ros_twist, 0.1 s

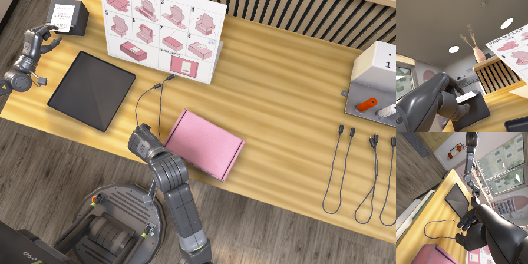R 454 -109 1024, 36 13 -92, -6 99 11, 13, tips 15 33 124, 21 61 125, 4 61 125, -13 61 122, -28 64 109. L 644 428 942, 86 -5 -51, -51 -21 -84, 12, tips 15 -28 125, 15 -65 125, 6 -44 75, -10 -40 66, -22 -39 60. Base. Camera 395 -325 1823, 19 12 -97, 49 -87 -1

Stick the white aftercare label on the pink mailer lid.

right_twist: {linear: {x: 0.003, y: 0.000, z: -0.001}, angular: {x: 0.00, y: 0.00, z: 0.00}}
right_gripper: {position: 0.013}
right_thumb: {thumb_x: 0.000, thumb_y: 0.000, thumb_z: 0.000}
right_index: {index_x: 0.000, index_y: 0.000, index_z: 0.000}
right_middle: {middle_x: 0.000, middle_y: 0.000, middle_z: 0.000}
right_ring: {ring_x: 0.000, ring_y: 0.000, ring_z: 0.000}
right_little: {little_x: 0.000, little_y: 0.000, little_z: 0.000}
left_twist: {linear: {x: 0.055, y: 0.018, z: 0.001}, angular: {x: 0.00, y: 0.00, z: 0.00}}
left_gripper: {position: 0.012}
left_thumb: {thumb_x: 0.000, thumb_y: 0.000, thumb_z: 0.000}
left_index: {index_x: 0.000, index_y: 0.000, index_z: 0.000}
left_middle: {middle_x: 0.000, middle_y: 0.000, middle_z: 0.000}
left_ring: {ring_x: 0.000, ring_y: 0.000, ring_z: 0.000}
left_little: {little_x: 0.000, little_y: 0.000, little_z: 0.000}
cmd_vel: {linear: {x: 0.000, y: 0.000}, angular: {z: 0.00}}
